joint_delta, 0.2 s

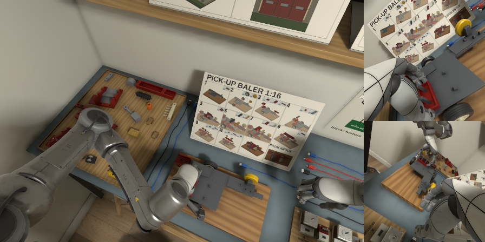R joints 53 55 -45 89 108 -81 -65, 633 -250 148, 0 1 -100, -23 97 1, 40, tips 14 23 134, 25 79 135, 6 79 135, -11 79 131. L joints 51 39 -86 137 17 -110 115, 461 90 81, 0 2 -100, -97 -24 0, 58, tips 12 -13 134, 25 -87 135, 7 -88 136, -11 -46 60. Torso joints 806. Base. Camera 274 -42 852, 42 35 -84, 61 -79 -2

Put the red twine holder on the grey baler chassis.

R500500500500500500500501t500500499i500500499m500501500r500500500 L500500500500500501500498t500500500i500499501m500500500r500500501 B500500500
